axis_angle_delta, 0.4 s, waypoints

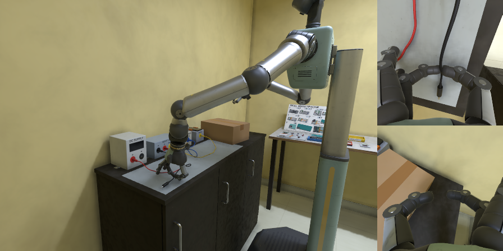R 588 -277 1139, 82 6 -57, 32 -87 37, 21, tips 0 -20 129, 23 102 129, 0 18 131, -23 103 129. L 432 645 875, 21 -13 -97, -98 -3 -21, 0, tips 0 11 129, 23 -78 145, 0 -5 131, -23 -78 145. Base. Camera -95 1272 1270, 58 -79 -20, -81 -59 1

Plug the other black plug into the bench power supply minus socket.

right position: 0.1 0.0 0.0; rotation: 1.00 0.00 0.05 0.1; gripper: 2.2; thumb: 0.0 0.0 0.0; index: 0.0 0.0 0.0; middle: 0.0 -0.1 0.0; ring: 0.0 0.0 0.0
left position: -0.4 -0.8 -0.9; rotation: 0.80 0.33 -0.49 0.9; thumb: 0.0 -1.0 -0.6; index: 0.0 0.0 0.0; middle: 0.0 1.6 -1.0; ring: 0.0 0.0 0.0
base: 0.0 0.0 0.0
